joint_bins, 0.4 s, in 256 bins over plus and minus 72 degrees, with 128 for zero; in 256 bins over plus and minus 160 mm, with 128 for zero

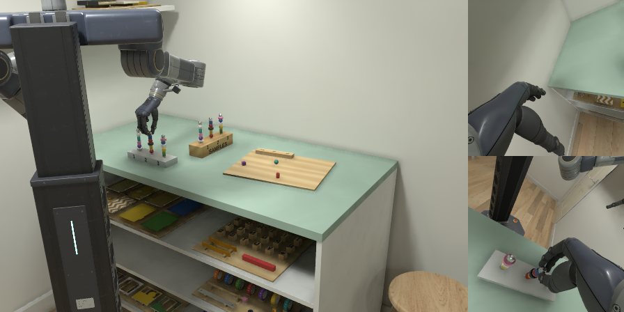R joints 29 72 -87 41 109 -94 -115, 527 -199 123, -1 -1 -100, -58 81 0, 6, tips 14 36 124, 24 59 125, 7 56 125, -10 41 57, -21 40 52. L joints -44 40 52 113 -24 -98 -24, 495 182 246, 0 0 -100, -100 0 0, 96, tips 15 12 123, 21 -106 124, 4 -106 125, -13 -107 122, -28 -104 102. Torso joints 661. Base. Camera -1255 -245 683, 92 -15 -36, -17 -98 -2

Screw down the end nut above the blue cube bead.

164 120 122 177 115 179 211 0 128 131 127 128 127 128 128 127 128 127 129 128 128 129 127 128 128 128 128 128 128 128 255 128 128 128 128 128 128 128 128 128 128 128 128 128 128 128 128 128 128 128
